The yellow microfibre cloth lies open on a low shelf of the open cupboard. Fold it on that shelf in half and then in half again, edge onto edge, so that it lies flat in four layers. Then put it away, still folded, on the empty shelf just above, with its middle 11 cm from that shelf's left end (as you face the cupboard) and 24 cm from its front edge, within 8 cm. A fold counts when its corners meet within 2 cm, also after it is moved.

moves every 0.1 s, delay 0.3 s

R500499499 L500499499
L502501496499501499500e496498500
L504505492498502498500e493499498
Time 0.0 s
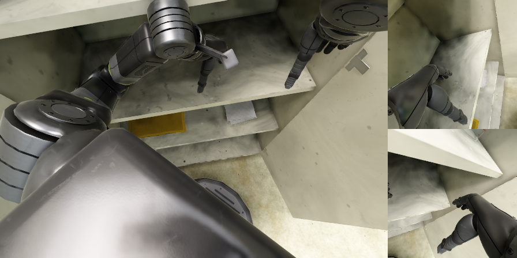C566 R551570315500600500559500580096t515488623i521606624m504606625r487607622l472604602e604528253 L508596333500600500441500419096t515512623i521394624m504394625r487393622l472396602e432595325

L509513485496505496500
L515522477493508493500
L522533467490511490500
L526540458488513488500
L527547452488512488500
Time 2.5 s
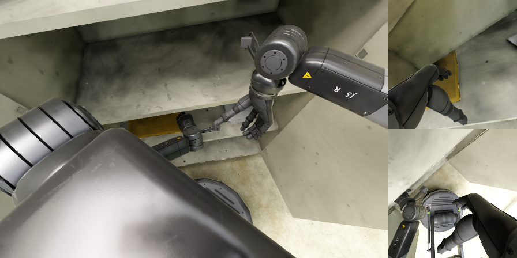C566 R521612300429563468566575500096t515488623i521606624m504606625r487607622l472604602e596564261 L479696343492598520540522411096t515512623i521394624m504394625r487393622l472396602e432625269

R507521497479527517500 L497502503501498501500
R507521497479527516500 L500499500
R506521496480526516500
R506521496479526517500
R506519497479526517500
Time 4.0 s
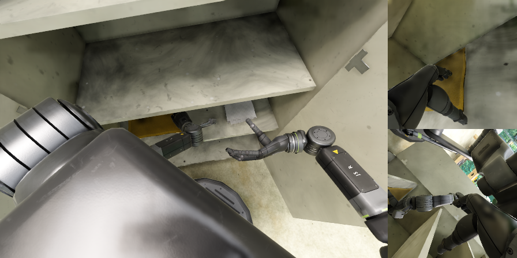C566 R530638302425500566435516426096t515488623i521606624m504606625r487607622l472604602e599606219 L475700348487597522547526416096t515512623i521394624m504394625r487393622l472396602e437626272

R508516503479526516500
R509517503479525517500
R511519504478525517500
R512521505477525518500
R513521505477525518500
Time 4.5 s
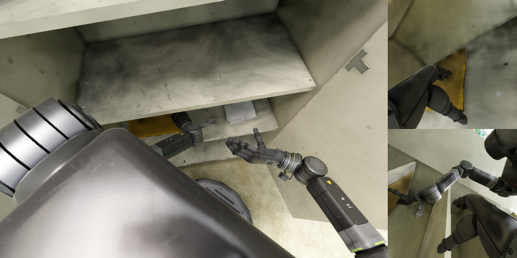C566 R535646305459513590411474464096t515488623i521606624m504606625r487607622l472604602e594614203 L475700348487597522547526416096t515512623i521394624m504394625r487393622l472396602e437626272

R513522506477524518500
R513521507478524517500
R514521508478524518500
R514521507478524518500
R515521508477524518500
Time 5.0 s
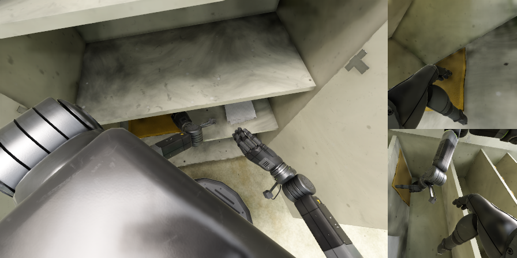C566 R543658308490542590419443517096t515488623i521606624m504606625r487607622l472604602e585619193 L475700348487597523547526416096t515512623i521394624m504394625r487393622l472396602e437626272

R516521509477524517500
R516521509477524518500
R516522509477524518500
R516522509477524517500
R515520509479522515500
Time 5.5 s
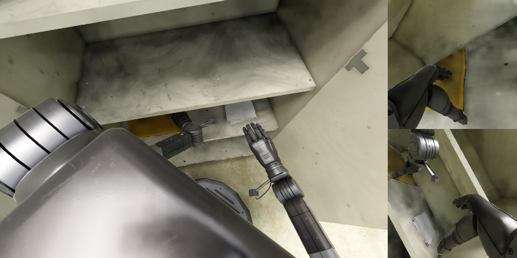C566 R551670311505573568455440567096t515488623i521606624m504606625r487607622l472604602e577623191 L475700348487597523547526416096t515512623i521394624m504394625r487393622l472396602e437626272

R514517507482520514500
R511513506486515511500
R508509504491510507500
R505505502495506503500
hold
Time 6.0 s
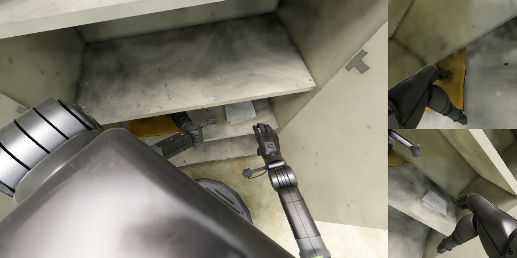C566 R557680314502592539497461592096t515488623i521606624m504606625r487607622l472604602e569626198 L475700348487597522547526416096t515512623i521394624m504394625r487393622l472396602e437626272

R500500499499500500500
R500499500
hold
L500499500
R501499500
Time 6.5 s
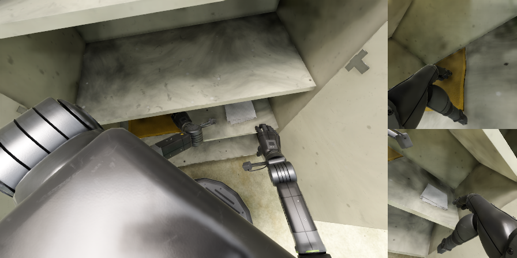C566 R558681314501594534502466594096t515488623i521606624m504606625r487607622l472604602e568626199 L475700348487597522547526416096t515512623i521394624m504394625r487393622l472396602e437626272

Re497505499 Le498503500
Re498508498 Le497506500
R500499500e500511497 L500498500e495509499
Re503512498 Le495511499
Re504515498 L501498501e494513499
Re505518497 Le493515499
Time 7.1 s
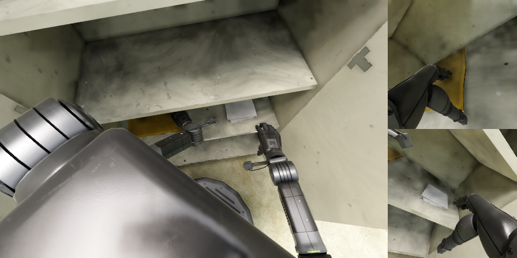C566 R557679313501594534502466594096t515488623i521606624m504606625r487607622l472604602e566626198 L474698347487597522547526416096t515512623i521394624m504394625r487393622l472396602e435625271

Re505520498 Le493517499
R500498500e505522498 Le492518499
Re506524499 L500498500e492519500
R500498500e506526499 Le492521501
Re506527500 Le492522501
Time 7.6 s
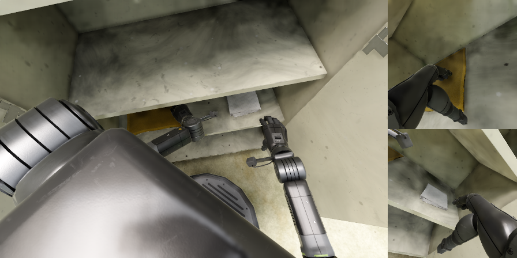C568 R554669309501594534502466594096t515488623i521606624m504606625r487607622l472604602e565626193 L471688343487597522547526416096t515512623i521394624m504394625r487393622l472396602e428623266

Re505528502 Le493522501
Re505528503 Le494523501
Re505528504 Le495523502
Re504529504 Le495523502
Re504529506 L500499500501499500500e495523503
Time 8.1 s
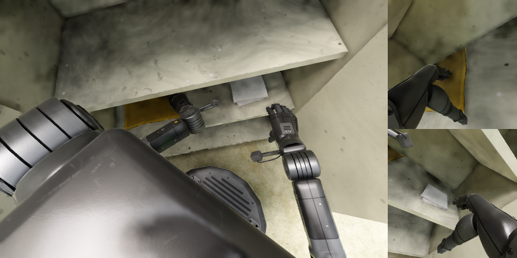C570 R548655302500594534501466594096t515488623i521606624m504606625r487607622l472604602e563624186 L465673335487597522548526416096t515512623i521394624m504394625r487393622l472396602e419619258

Re503530507 L500499500e496523503
R500499500e503530508 Le497523503
Re502530509 Le497523504
Re502531511 Le497523504
Re501532513 Le497524505
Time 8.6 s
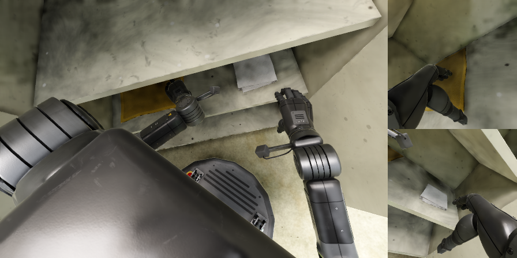C572 R542638295500594534500466594096t515488623i521606624m504606625r487607622l472604602e560622182 L458657327486596522550526417096t515512623i521394624m504394625r487393622l472396602e411614250

R500500500e501532514 L500500500e498524506
Re500528513 Le499521505
Re500523512 L500500499e500517504
R500499499e500518510 Le500513503
Re500514507 L500500499
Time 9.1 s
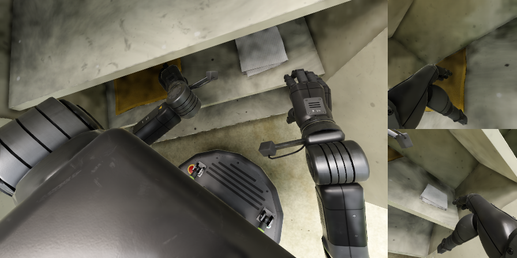C573 R535622287499594534498466594096t515488623i521606624m504606625r487607622l472604602e556620180 L450641317486596522552526418096t515512623i521394624m504394625r487393622l472396602e404609242

hold
Re499506504
hold
hold
hold
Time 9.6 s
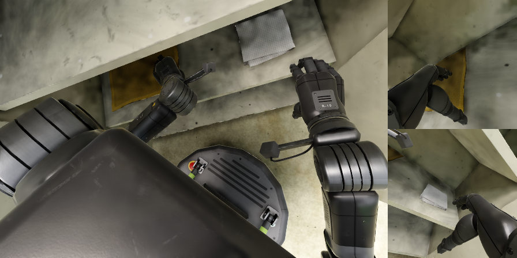C572 R533615284499594535497465594096t515488623i521606624m504606625r487607622l472604602e554619181 L448634313486596522552526419096t515512623i521394624m504394625r487393622l472396602e402606239

hold
hold
L492501504498498499500
L481503511495496498500
L466505520492492496500
L456507527489489494500e490494513
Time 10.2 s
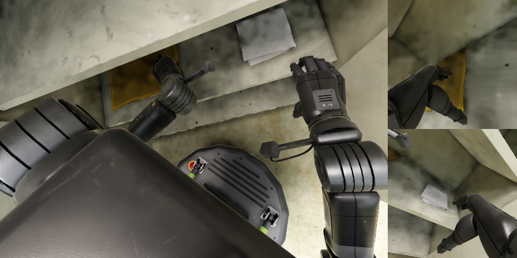C572 R532615284499594534497466594096t515488623i521606624m504606625r487607622l472604602e554619181 L447633313486597522553526419096t515512623i521394624m504394625r487393622l472396602e402606239

L449508531488487493500e491495517
L450508532488488494500e493496520
L455509527491490495500e495497517
L465508522494493497500
L474510514
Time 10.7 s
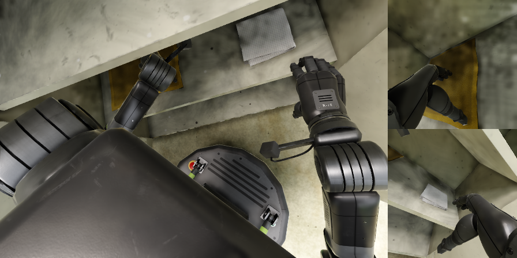C572 R532615283499594534497466594096t515488623i521606624m504606625r487607622l472604602e554619181 L429637324492600504566508426096t515512623i521394624m504394625r487393622l472396602e398604244

L481510511499499500500
L487508507
L492505504
L496502501
hold
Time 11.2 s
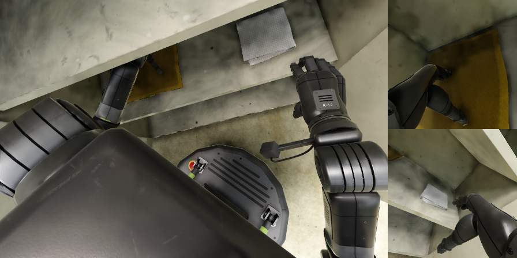C572 R532614283499594534497466594096t515488623i521606624m504606625r487607622l472604602e554619181 L414642333497600495573499431096t515512623i521394624m504394625r487393622l472396602e396602248

hold
hold
hold
hold
L500498499
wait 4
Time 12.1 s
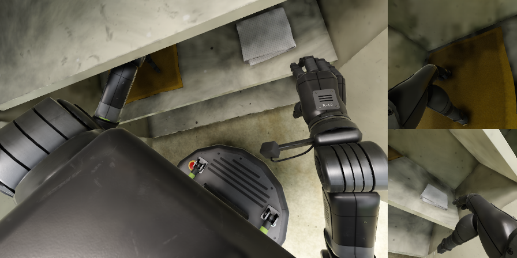C572 R532614283499594534497466594096t515488623i521606624m504606625r487607622l472604602e554619181 L412643333496600496572500431096t515512623i521394624m504394625r487393622l472396602e396602247

L500500499
L502500499
L506501498
L513501498500499500500
L522500497
L530500495500499500500
L536500494500499499500
L539500494
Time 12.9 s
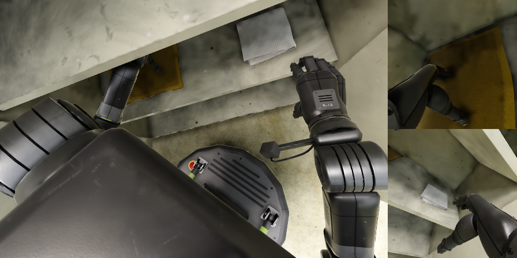C572 R532614283499594534497466594096t515488623i521606624m504606625r487607622l472604602e554619181 L416644333496600496573500432096t515512623i521394624m504393625r487393622l472396602e398604249

L540500494500499499500m500502501
L541500494
L541500494500498500500
L541501494i500501501
L541501494
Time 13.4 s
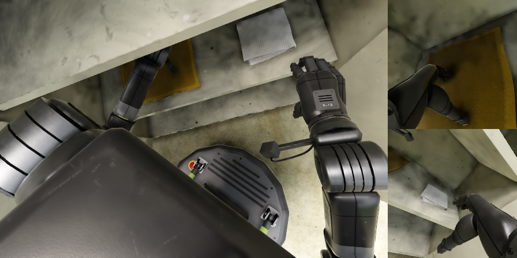C572 R532615283499594534497466594096t515488623i521606624m504606625r487607622l472604602e554619181 L433644331496600497574500433096t515512623i521394624m504393625r487393622l472396602e408610253

L541500493499499499500t501501500m501502500
L541500493
L538501494499499499500m501503500
L534501495500499500500i501499500
L528501495
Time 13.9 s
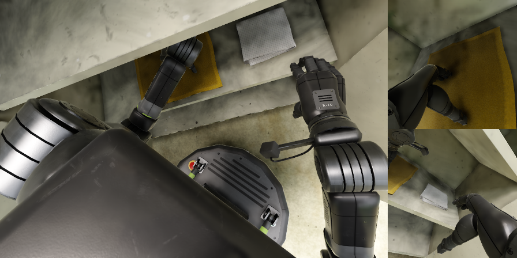C572 R532615283499594534497466594096t515488623i521606624m504606625r487607622l472604602e554619181 L452644328496600496576501435096t515513623i521395625m504393625r487393622l472396602e422616258

L520500496
L512500498499500499500m500501501
hold
hold
Lt500499500
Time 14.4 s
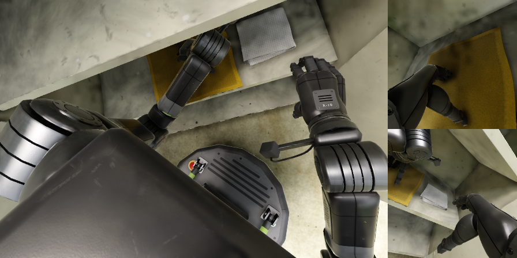C572 R532615283499594534497466594096t515488623i521606624m504606625r487607622l472604602e554619181 L465644326496600497577501436096t515513623i522394624m504394625r487393622l472396602e432618260

hold
hold
Li499500500
Lm500502500
hold
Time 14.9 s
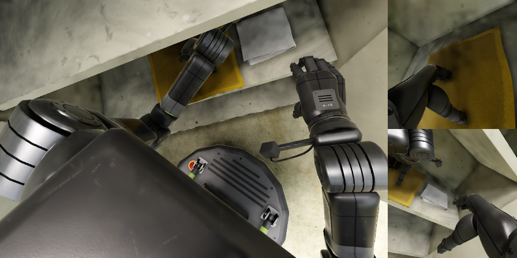C572 R532615283499594534497466594096t515488623i521606624m504606625r487607622l472604602e554619181 L466644326496600496577501436096t515512623i521394624m504393625r487393622l472396602e432618260

hold
Li500501500
hold
Lt500499500
hold
Lt500498500
Lt500498500
Lt500498500
Lt500498500i501501500m501502501
Lt500498501
hold
Li500503501
Lt501499500i500505502
Li499507502
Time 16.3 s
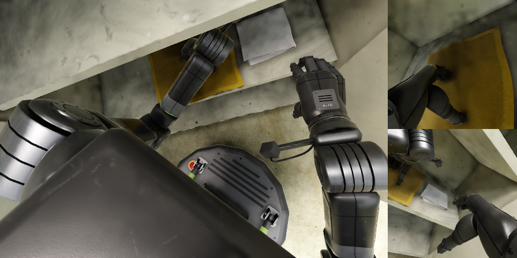C572 R532614283499594534497466594096t515488623i521606624m504606625r487607622l472604602e554619181 L466644326496600496577501436096t515509623i522395624m504394625r487393622l472396602e432618260

hold
Li499506501
Lt500499500i500505501m500501500
Li500506502
hold
Lt500499501i500506502
Lm499500500
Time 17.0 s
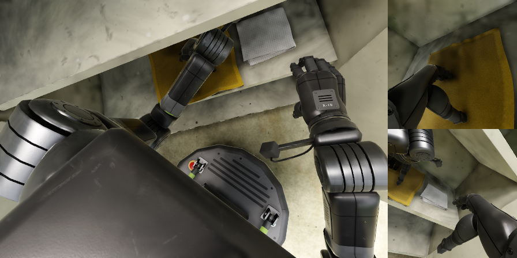C572 R532615283499594534497466594096t515488623i521606624m504606625r487607622l472604602e554619181 L466644327496600496577501436096t516508623i520401626m505395625r487393622l472396602e432618260

Li501505501m499499500
Lt500500499i501503500
Lt500500499i501502500
Li501501500
Lm500498500
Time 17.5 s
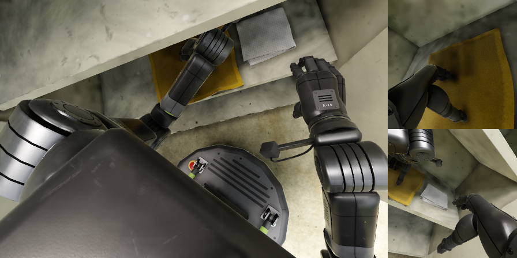C572 R532615283499594534497466594096t515488623i521606624m504606625r487607622l472604602e554619181 L466643327496600497577501436094t516508624i521402626m504395626r487393622l472396602e432618260

hold
Lt500499502i501503501m500499500r500501500
R496501503500499500500t500506501i500494501m500494500r500494500l500496502 L499496499t499488502i500507501m500506500r500506500l500504502
R490504510500498500500t500511501i500489501m500488500r500488500l500491504e504499510 L497488499t500484501i500511500m500511500r500512500l500509504e509502493
R481508521500495500500t500511501i500488501m500488500r500488500e516497523 L488483498500504500500t500490500i500509499m500511500r500512500e503502488
R473512531501491500500t500512500i500488500m500488500r500488500e524495536 L476481496500510501500i500506499m500511500r500512500e492500480
R467516538500489500500t500506500i500498500m500498500r500494500l501495503e515495541 L462487495501515502500i500501499m500511500r500510500l501506503e470496477
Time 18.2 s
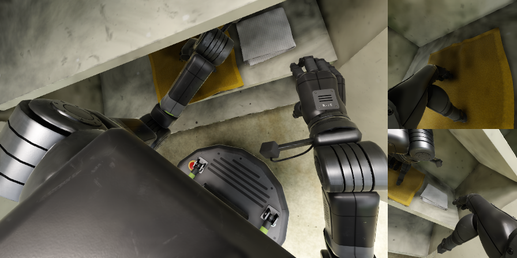C572 R531615284498594534496466594096t515491624i521601625m504603625r488603622l472602604e554619182 L466643326496600496577500436088t515504625i521405627m504397626r488397622l472398604e433618259

R464517541500488500500t500516500i500493500m500496500r500495500l501494503e501496542 L453493495501518503500t500500498i500503500m500505500r500505500l501508503
R463516541500489501500t500503500i500498500m500497500r500498500l501492503e490496541 L449498494501519504500t500500499i500502500m500505500r500504500
R462516541499490501500t500502500i500496500m500495500r500496500l500495501e486494542 L448499493501520504500t500497500r500502500l500504501
R462515542496493501500t500500499i500500499m500499500 L449499493501520503500t500496500
R461514543492495502500t501520498i500490500m500496500e483485554 L449499493501520503500t500489500i500506500m500503500
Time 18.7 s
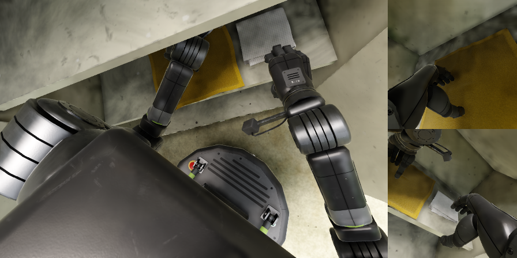C572 R517622301494594533481466592065t515510625i521588626m504591625r488589622l473591608e558617201 L451637325493600498562503421067t515496625i521414625m504413626r488413622l473410609e417615248

R461514543490497502500t500499500i500499500m500497500e490477562 L455502494500517502500t501471496i500516498m500508498
R462514543489499502500e496468565 L465506495498514502500t500498500i500501500m500500499
R462514543488499502500e492460566 L478509497497509501500t500509500i500493500m500497500
R462514543488499502500t500496500i500501500e485453564 L489509499497504500500t499516501
R467515537489499502500e478453555 L497506499
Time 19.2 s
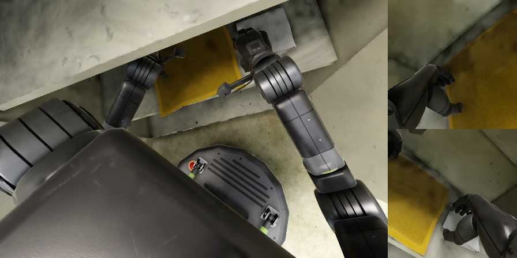C572 R498630321489597521473476593053t515516624i521582626m504585625r488586622l472588609e552609228 L427638322488599501534505406039t516476623i521425625m504420625r488415622l472412609e392597234

R475517529490500501500e474459542
R485514517492500500500e478472526 L501500499500500500500
R493511507495500500500e486483515 L500499499
R498506501498500500500e494492506
Re497496502
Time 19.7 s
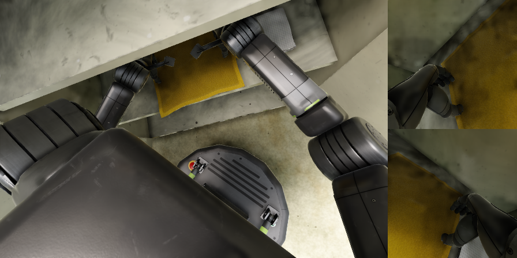C573 R483639338487599502472495596061t515509624i521585625m504585625r488586622l472588609e543589251 L423642321488599498528502404061t515491624i521415625m504415625r488415622l472412609e390595233

hold
hold
hold
hold
R501498499
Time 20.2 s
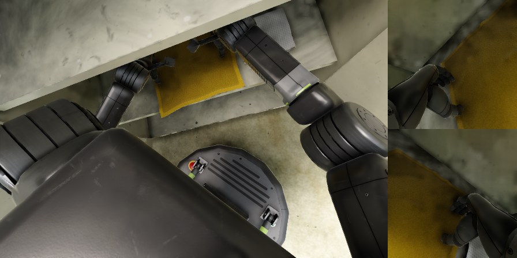C573 R482642339488599499472498596061t515509624i521585625m504585625r488586622l472588609e542587252 L423642321488599498528502404061t515491624i521415625m504415625r488415622l472412609e390595233

R501497499
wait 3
R500499499t500503500i500497500m500497500r500497500l500496500 Lt500495500i500504500m500503500r500503500l500503500
R500502498499500500500t500505500i500495500m500495500r500495500l500494500 L502502499t500494500i500505500m500505500r500505500l500505500
R501505498t500505500m500495500r500495500l500494500 L503504498500499500500t500494500i500505500m500505500r500505500
R501504498t500505500i500495500m500495500r500495500l500494500 L503504498t500495500i500505500m500505500r500505500l500504500
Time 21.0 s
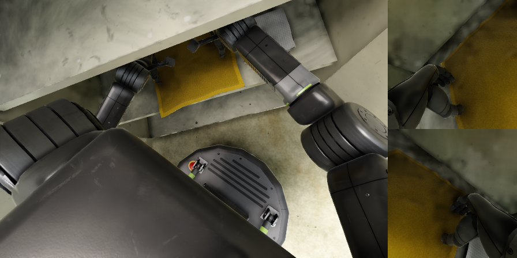C573 R482642339488599499472498596060t515509624i521584625m504584625r488585622l472586609e542587252 L423642321488599498528502404059t515490624i521416625m504416625r488415622l473413609e390595233

Rt500504500i500495500m500495500r500495500l500494500 Lt500496500i500505500m500505500r500505500l500504500
R500500499t500504500i500495500m500495500r500495500l500494500 Lt500496500i500505500m500505500r500505500l500504500
R500501499t500504500i500495500m500495500r500495500l500494500 L500500499t500496500i500505500m500505500r500505500l500504500
R500502499t500504500i500495500m500495500r500495500l500494500 L500501499t500496500i500505500m500505500r500505500l500504500
Rt500504500i500494500m500495500r500495500l500495500 L500502499t500496500i500505500m500505500r500505500l500504500
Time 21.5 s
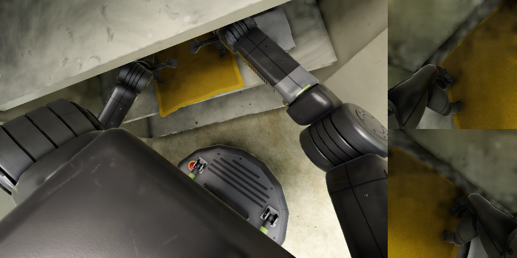C573 R482643338488599498472499596045t515516624i521576626m504576625r488577622l472576609e542588252 L424643321488599498529502404043t515483624i521424625m504424625r488424622l472421609e391596233

R501502499t500504500i500495500m500495500r500495500l500495500 L500502499t500496500i500505500m500505500r500505500l500504500
Rt500505500i500494500m500495500r500495500l500495500 Lt500495500i500505500m500505500r500505500l500505500
Rt500505500i500494500m500496500r500495500l500495500 Li500505500m500505500r500505500l500505500
Rt500505500i500494500m500496501r500495500l500495500 Lt501495500i500505500m500505500r500505500l500505500
Rt499505500i500494500m500496501r500495500l500495500 Lt501494500i500505500m500505500r500505500l500505500
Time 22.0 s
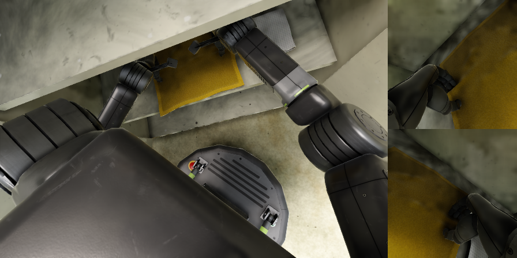C572 R482644339488599498472498596032t515521625i521568626m504569625r488569622l472568609e541588253 L424644321488599498529502404032t514478625i521431625m504432625r488431622l472427609e391596233

Rt499506500i500494500m500496501r500495500l500495500 L500501499t501494500i500505500m500505500r500505500l500505500
Rt499506500i500494500m500495500r500495500l500495500 Lt501494500i500505500m500505500r500505500l500505500
Rt500506499i500494499m500495500r500495500l500495500 Lt500494500i501505500m500505500r500505500l500506500
Rt500506499i500493499m500496500r500495500l501495500 Lt500494500i501506500m500505500r500505500l500506500
Rt500506500i500494500m500496501r500495500l501495500 Lt500494500i500506500m500505500r500505500l500506500
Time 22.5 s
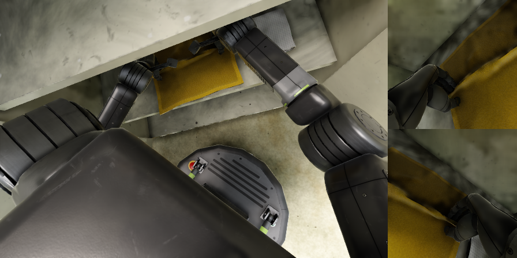C572 R482644339487599498472498596017t515528625i521559626m504562625r488561622l472560609e541588253 L424644321488599498529502404018t515472625i520437626m504440625r488439622l472435609e391596233

R501501499m500497501r500495500l500495500 Lt501494500i500506500m500505500r500505500l500506500
Rt500505500i500494499m500496501r500495500l500495500 L500501498t501493500i500506500m500505500r500505500l501506500
Rt500507499i500493498m500496500r500495500l500496500 Lt501492499i500507499m500506499r500505500l501506500
Rt500508499i500494498m500495500r500495500 Lt501491499i500508499m500507499r500506500l500506500
Rt500504499i500497499m500495500r500495500 L500501499t501492498i500505499m500502499
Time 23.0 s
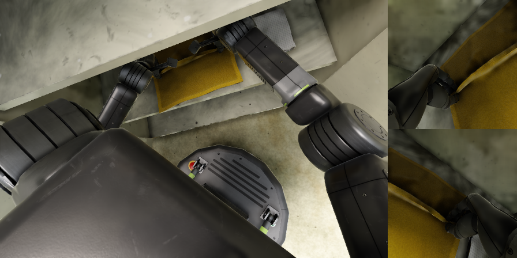C572 R482644339488599498472498596006t515533625i521553626m504555625r488554622l472552609e541588253 L424644322488599498529502404006t514466626i521444626m504446626r488447622l472445610e391596233

Lt502480494i499511496m501505497
Rt500506498m500500499 Lt503469488i498516493m501509495
Rt501518495i498492497m500498498 Lt504464484i498519491m501511494
Rt502528490i498487494m500495497 Li498519492
Rt503534486i498483493m500493497 L499501498
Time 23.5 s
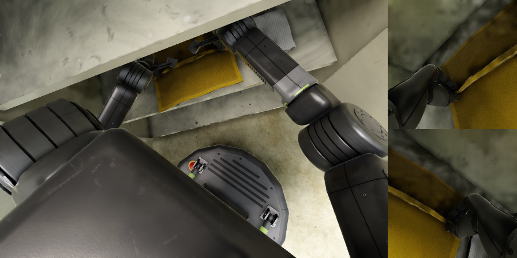C572 R482644339488599498472498596004t515533625i522551626m504551625r488548622l472549609e541588253 L424643322488599498529502404002t514464626i521446627m504447626r488453622l472451610e391596233

Ri498482492 Li500520492
hold
R502501499
Rm501492496
R502499499501500500500 L500498499501500501500
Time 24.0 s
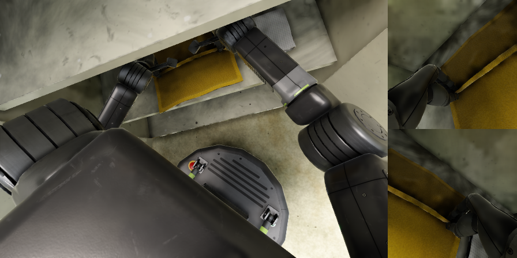C572 R482644339487599498472498596000t515536625i523552626m504551625r488547622l472549609e541588253 L424644321488599498529502404001t514463626i520446627m504447626r488453622l472451610e391596233

R502494499503500500500e508501500 L500494499502500501500
R501487499506500501500e516500501 L500487499505500502500
R501478499509499502500e522497502 L500479499508500503500
R500477499509499503500e520496501 L501478499509500503500
R500481499507499502500e515495501 L501482500507500502500
R499490499504500501500e508497502 L500490500504500501500
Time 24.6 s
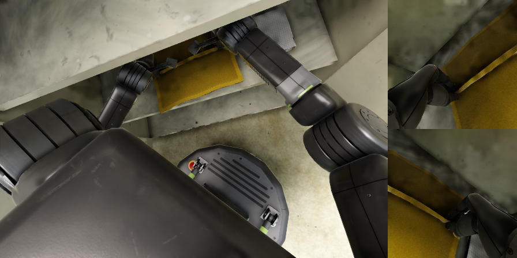C572 R482640338487599503472493596000t515537625i523552626m504552625r488547622l472549609e547587252 L424640321486599503529506404001t514463626i520446627m504447626r488453622l472451610e391595230

R500495500e503498502 L500495500
R500498499500500501500
hold
hold
R499496501502500501500 L500496500502500501500
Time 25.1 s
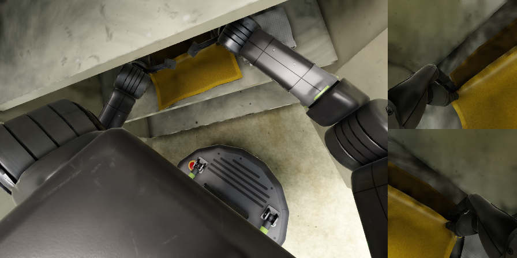C572 R482634339485598511472485595000t515537625i524552626m504552625r488547622l472549609e551586253 L424634321484598511528515405001t514463626i520446627m504447626r488453622l472451610e391595228

R499492502505500501500e504497501 L499492502505500502500
R499485504510500503500e509495501 L498484505510500503500
R498479506514501504500e512495501 L498479508514501504500
R497476508516501505500e510499499 L497475509517501505500
R496474509517501505500e506504497 L496474510518501505500
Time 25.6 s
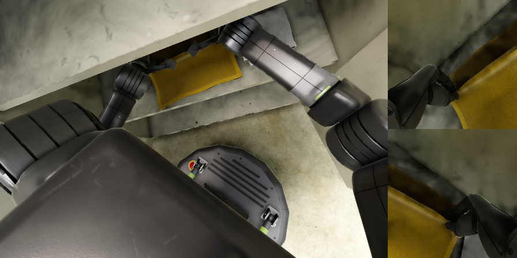C572 R482632339483597515472481594000t515537625i524552626m504552625r488547622l472549609e553585253 L423632322482597515528519406001t514463626i520446627m504447627r488453622l472451610e392595227

R497471512518500505500e504503497 L496471512519500505500
R496470513518500505500e499502498 L495470514518500505500
R494468517517500505500e495498502 L494468519517501505500
R493467520516501505500e492494506 L492466522516501505500m500512494
R492466522515501505500e490490510 L492466524515501504500
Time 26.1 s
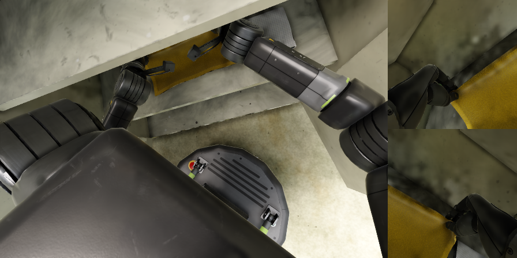C572 R480620346476588541475454585000t515538625i524552626m504553626r488547622l472549609e556586252 L422620329475588542525547415001t514462625i520445627m504446627r488453622l472451610e395596222

R493469521513501504500e489489510 L493468522513500503500
R495475516510501503500e490491507 L495475517510500503500
R497483510507500502500e492495504 L497483511507500502500
R499490504504500501500 L498491504
L499496501
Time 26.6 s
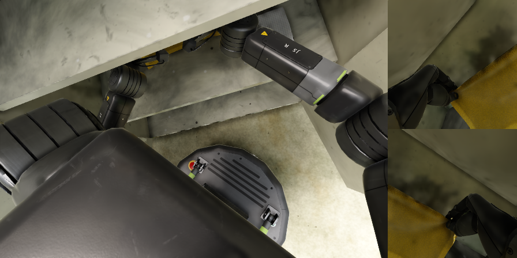C572 R476605356470573561480433571000t515538625i524552626m504553626r488547622l472549609e552581255 L418604340470573561520568429001t514461625i520445627m502446627r488453622l472451610e395597227

hold
hold
hold
hold
hold
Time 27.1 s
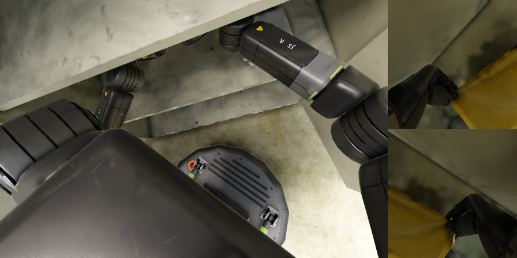C572 R476602358469570564481429568000t515538625i524553626m504553626r488547622l472549609e552581256 L417601343469570564519571432001t514461625i520445627m502446627r488453622l472451610e395598228

hold
hold
hold
hold
hold
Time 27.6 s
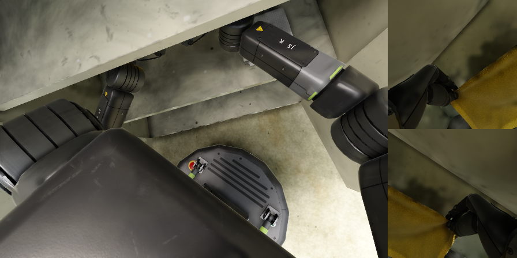C572 R476602358469570564481429568000t515538625i524553626m504553626r488547622l472549609e552581256 L417602343469570564519571432001t514461625i520445627m502446627r488453622l472451610e395598228

hold
hold
hold
hold
hold
